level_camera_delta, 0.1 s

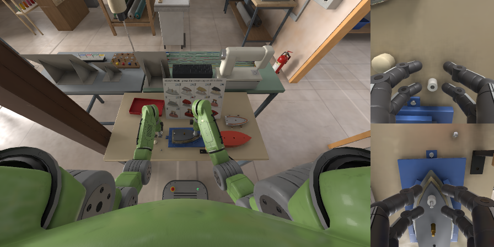R 80 725 355, 0 100 0, 1 0 -100, 25, tips 19 -21 147, 18 21 147, -18 21 147, -18 -21 147. L -189 804 386, 0 100 0, -1 0 100, 29, tips 18 23 147, 18 -22 147, -18 -23 146, -18 23 147. Base. Head 0 60. Camera 823, 0 87 50, 100 0 0

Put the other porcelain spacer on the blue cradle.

R500524502500500501499t500500500i500500500m500500500r500500500 L501487500500500500501t500499500i500500500m500500500r500500500 E500499
